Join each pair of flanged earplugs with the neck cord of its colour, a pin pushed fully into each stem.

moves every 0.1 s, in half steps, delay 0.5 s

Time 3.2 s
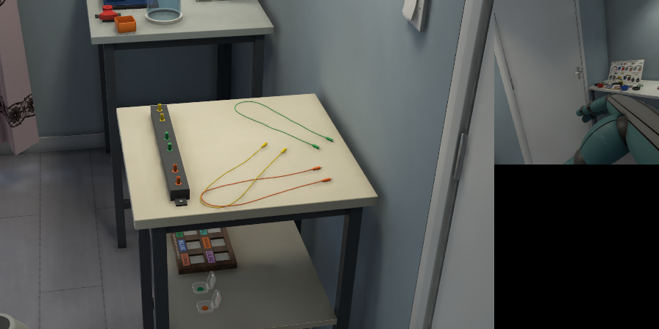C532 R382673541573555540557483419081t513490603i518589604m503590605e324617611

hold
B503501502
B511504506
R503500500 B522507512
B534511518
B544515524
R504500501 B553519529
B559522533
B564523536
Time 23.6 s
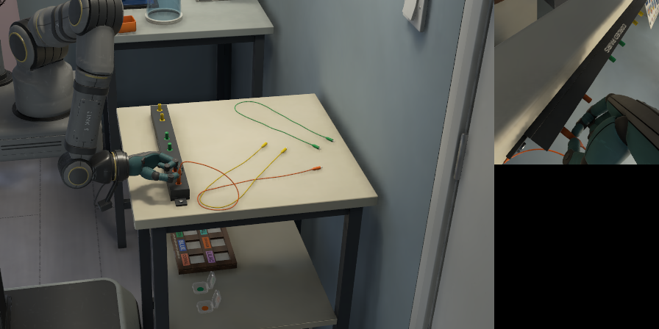C532 R474732609594516469532494595000t513531590i516546592m505538552e434648619

Ri500499500
Rt500501500
Rm500500501
hold
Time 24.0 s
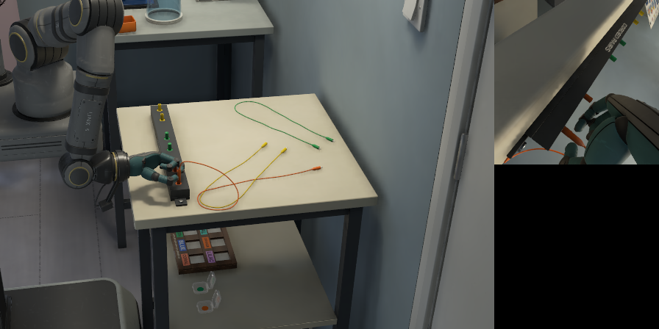C532 R474732609594516469532494595011t514522590i515556592m505536558e434648619

hold
hold
hold
R502502501
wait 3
R492494504
R484484505
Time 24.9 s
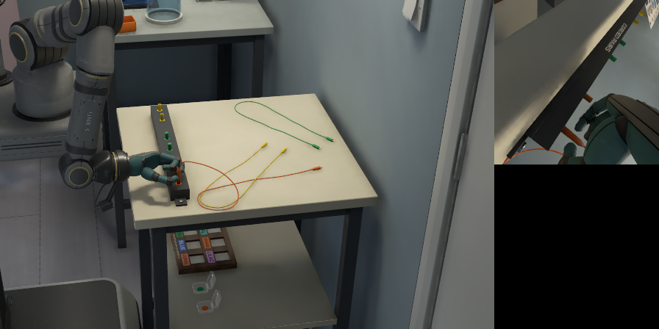C532 R474732609594516469532494595010t514523591i515555592m505536562e434648619

R477466508
R478446509501500498500
R493426510506504499500
R512416507513512500500
R542426507524524501500
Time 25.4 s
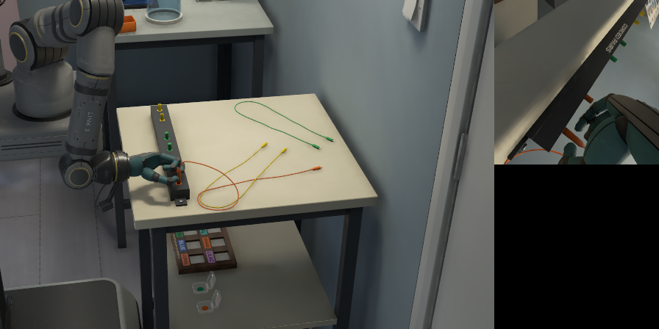C532 R474732609594516469532494595010t514523591i515555592m505536562e434648620

R567446508536536499500
R586466509546544499500
R594478511552550501500
R596482512554554501500
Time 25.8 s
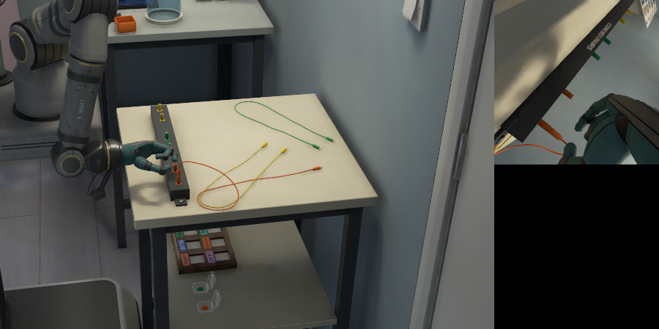C532 R471722611593516468533493594010t514523591i515555592m505536562e429638625

R596484515556556502500
R591486519556556502500
R589490522556556502500
R586498525556556502500
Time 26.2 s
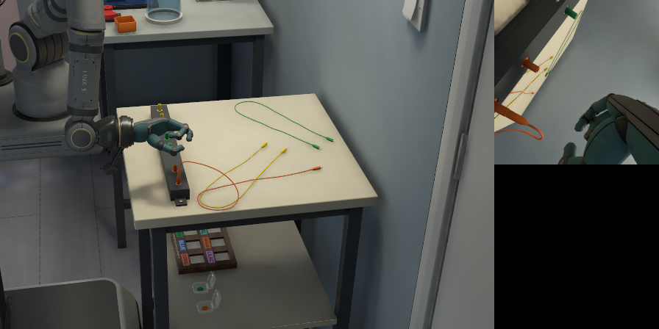C532 R481714611586525454551475582010t514523591i515555592m505536562e427630633

R585508527556556502500
R584520528556556502500
R581528529556556502500
R579532532556554502500
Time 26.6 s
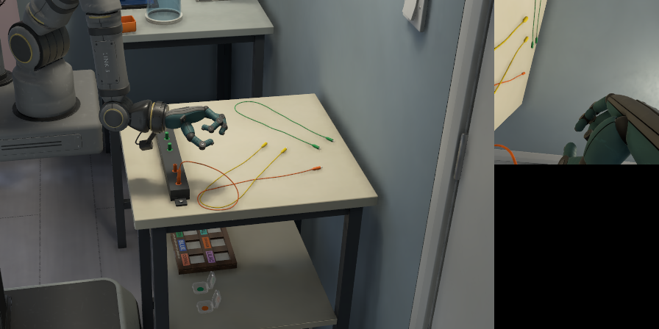C532 R495712613571540442571456555010t514523591i515555592m505536562e427627640

R576534532556554502500
R576534532556554502500
R576534532556556502500
R576532532556556502500e552550501
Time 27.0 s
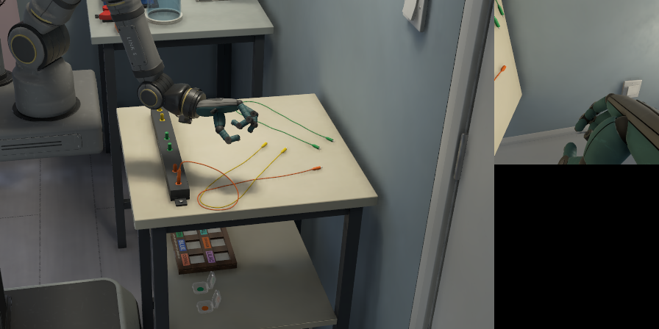C532 R508713616551560438583445514010t514523591i515555592m505536562e429627647

R575532534556554502500e552558494
R573532533556554502500e552566487
R572534531556554502500
R570534530554554501500
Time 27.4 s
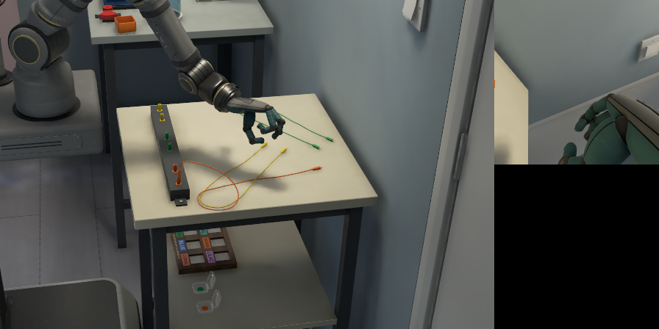C532 R522720622529582450579450465010t514523591i515555592m505536562e439633650

R567532528553552500500
R558526526546544499500
R546520519536534499500
R529512512523520500500
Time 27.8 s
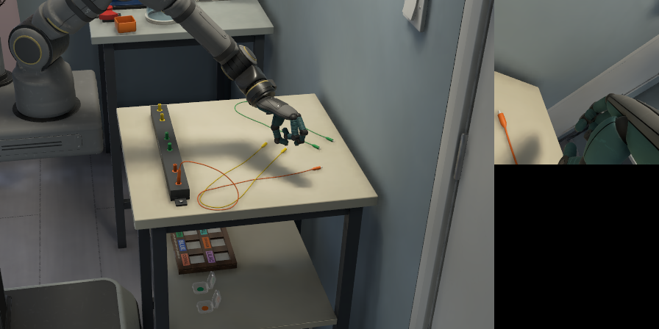C532 R534726629515595472562469428010t514523591i515555592m505536562e448644649

hold
hold
hold
hold
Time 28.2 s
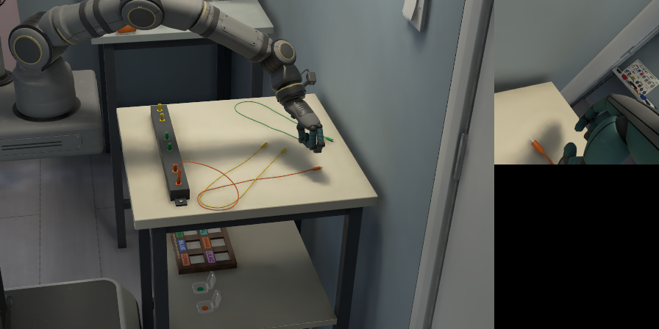C532 R545731634510599497538493408010t514523591i515555592m505536562e456659649

hold
hold
R498498499
hold
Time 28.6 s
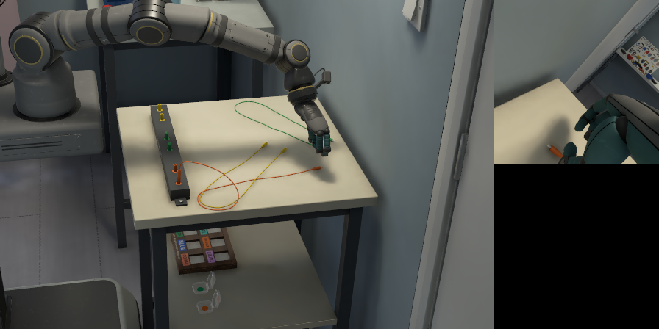C532 R547732636510599504532500405010t514523591i515555592m505536562e457663649

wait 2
R498514499500498500500
R498532499500494500500
R497550498500490500500
R497556498500490500500
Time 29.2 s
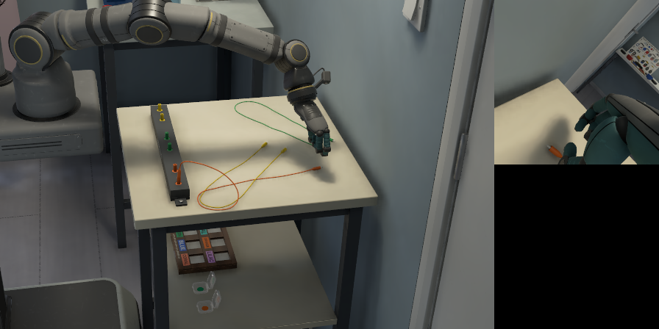C532 R547732636510599503533500405010t514523591i515555592m505536562e457662649

R497550498500492500500
R498538499500494500500
R500526500
R500516500
R500510500
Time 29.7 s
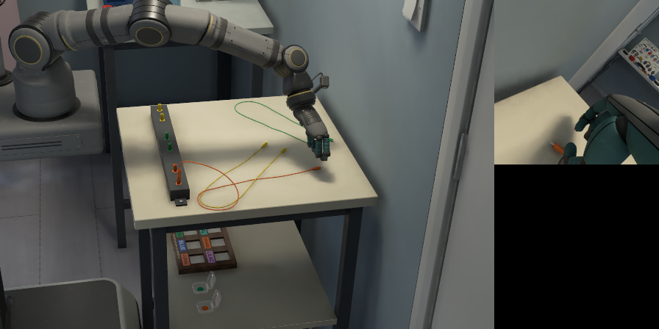C532 R547736636510599504535500406010t514523591i515555592m505536562e457663649

hold
hold
Rt500502500i500497500
Rt500504500i500495500
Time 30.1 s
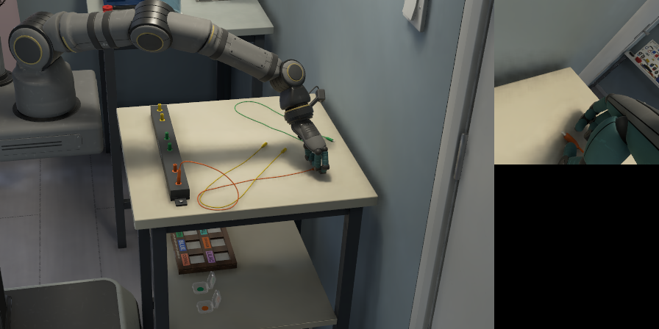C532 R547744635509599504539500408010t514523591i515555592m505536562e458666648

hold
Ri500496500
Rt500502500i500496500
Ri500496500
Rt500502501i500496501
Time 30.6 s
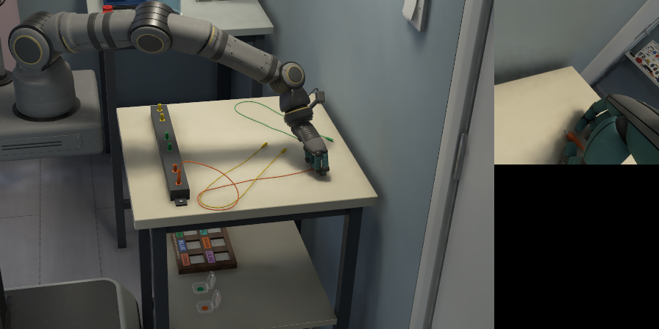C532 R547745635510599504539500408007t514525590i515553591m505536562e458667648

Rt500503501i500496501
Rt500503500i500496500
Rt500499500i500499500
Rt501505497i501495497m500500499
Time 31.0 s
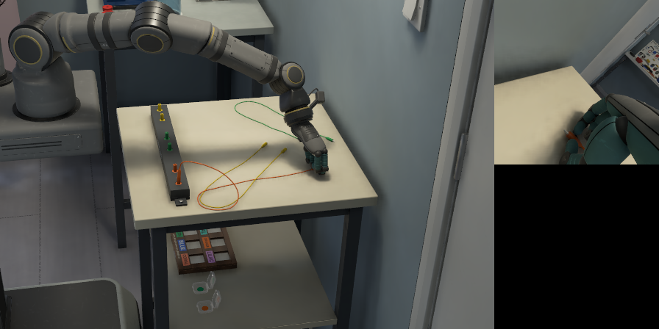C532 R547745635510599504539500408002t514528590i515548591m505536562e458667648

Rt501510494i502490493m500500497
Rt502514492i503487491
Rm500500497
Rt502514493i502487492m500500497
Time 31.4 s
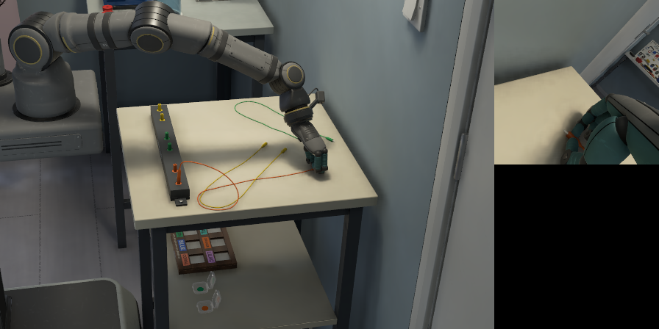C532 R547744635510599504539500408000t514529590i516545592m505536562e458667648

hold
Rm500500497
hold
hold
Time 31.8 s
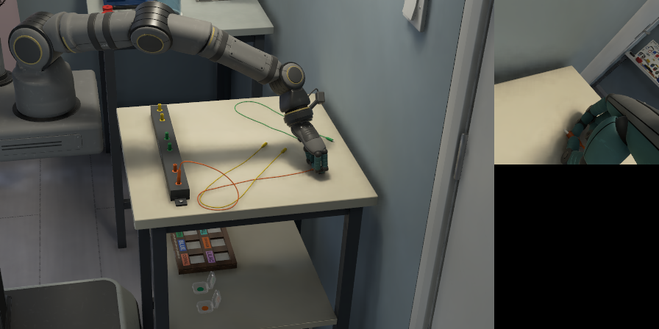C532 R547745635510599504539500408000t515531589i516544591m505536559e458667648

R500496500m500500498
R500486500
R500468500
R496450499497498500500
R488438496490490500500i503487490m500501499
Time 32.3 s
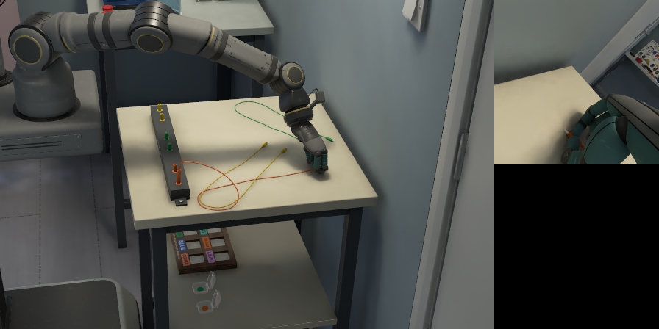C532 R547745635510599504539500408000t515531589i516544591m505536556e458667648

R477432490478482499500
R464434485466472499500
R450438480454462498500
R441444478448456499500
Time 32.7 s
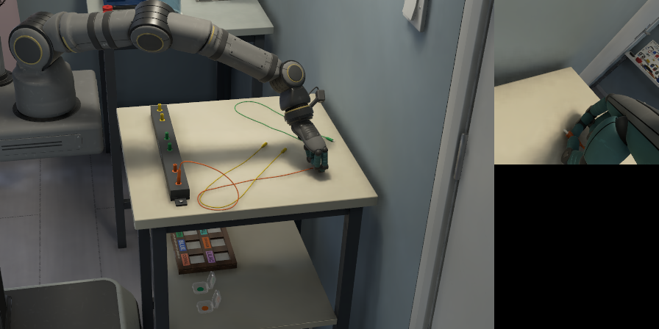C532 R547743635509599504539500408000t515531590i516544592m506536554e458666648

R436448475443452500500
R435450476443452500500
R435450476443452500500
R434450475443452500500
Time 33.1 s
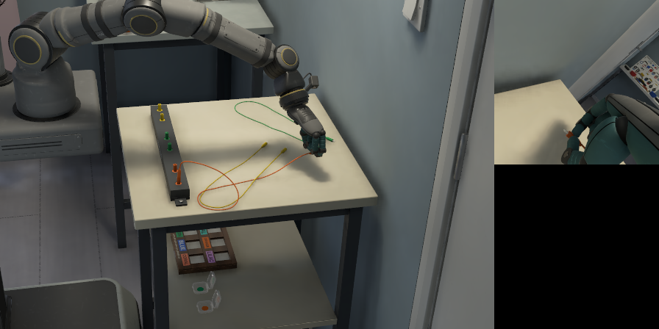C532 R543731633511599492549488414000t515531590i516544592m505537553e452651648

R434450475441452498500
R432452477440452500500
R433452479441450498500
R433452479441450498500
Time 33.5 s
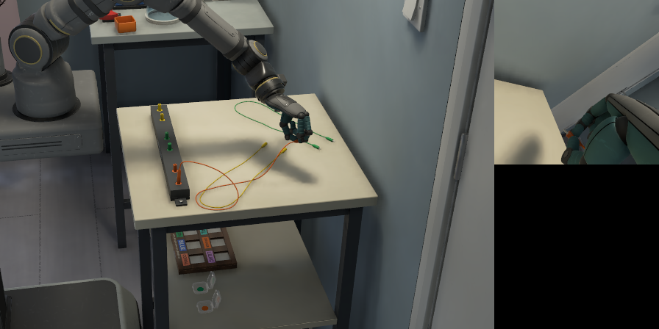C532 R534723629517593467567465435000t515531590i516544592m506537553e445640651

R431454478441450498500
R430458480441452498500
R429466481441452498500
R426480485441450498500
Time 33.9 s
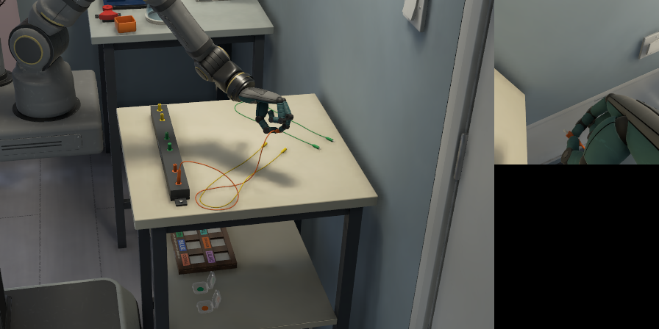C532 R522713623532575442581447476000t515531590i516544592m506537553e434628653

R424498485441450498500
R420518490443450500500e507516450
R416534492441450498500
R410546497441450498500
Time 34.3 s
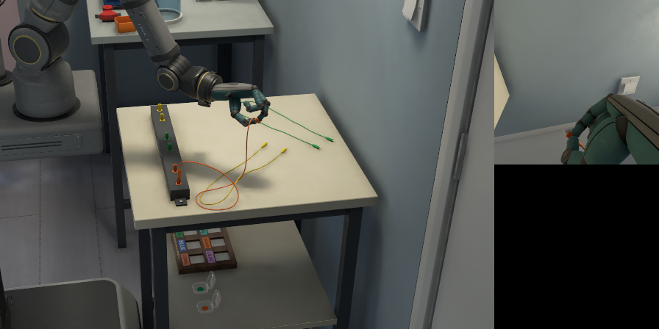C532 R512705620549556433582444514000t515531590i516545592m506537553e427624652

R406556502441450498500
R401560508444450498500
R402560511447452498500e528562426
R413552512452460497500e509552429
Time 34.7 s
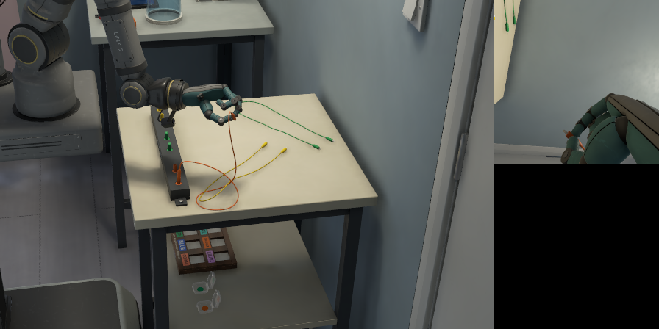C532 R498703618571530436570457558000t515531590i516545592m506537553e425625645

R429540511461468498500e491538438
R457524508474480498500e492522461
R480512503e494510481
hold
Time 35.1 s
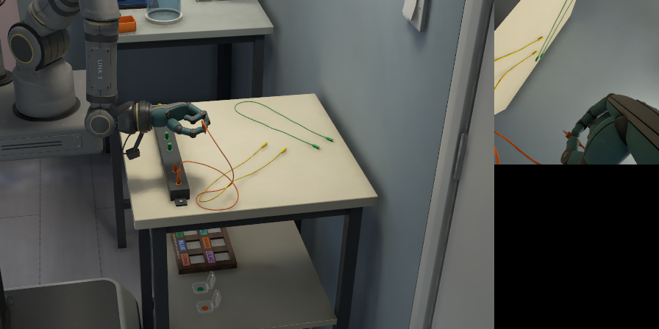C532 R484710619586512450551478583000t515531590i516544592m506537553e431631637

hold
hold
hold
hold
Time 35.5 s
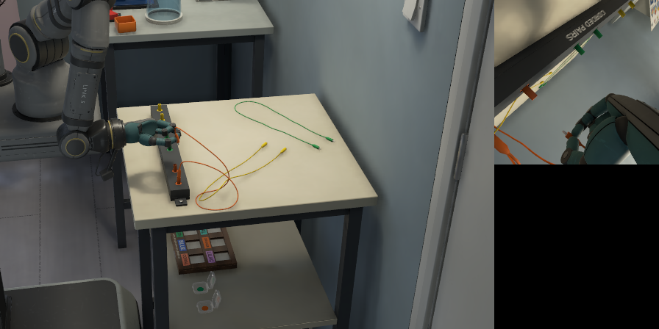C532 R471717621595500468532499595000t515531590i516544592m506537553e431639626

R503502500
hold
R503502500
hold
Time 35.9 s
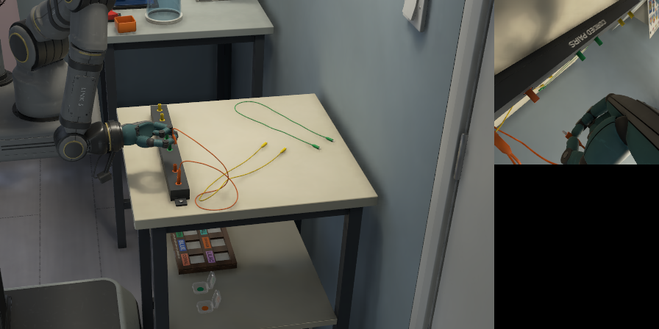C532 R471718621595500468532500595000t515531590i516545592m506537553e431639626

hold
hold
hold
hold
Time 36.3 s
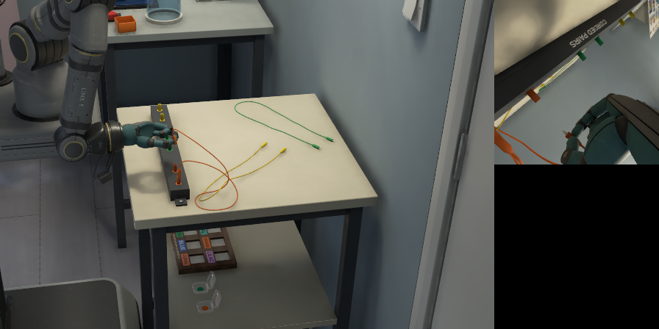C532 R471718621595500468532500595000t515531590i516545592m506537553e431639626

hold
hold
hold
hold
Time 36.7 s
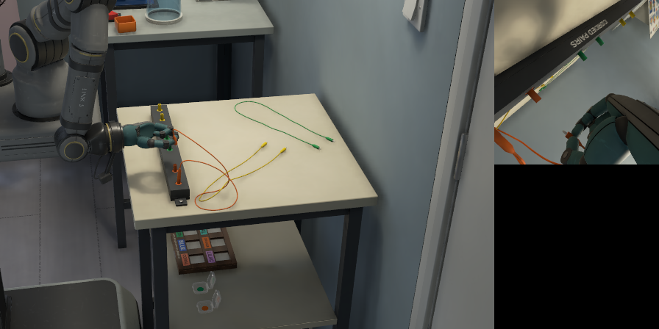C532 R471718621595500468532500595000t515531590i516545592m506537553e431639625

hold
hold
hold
hold
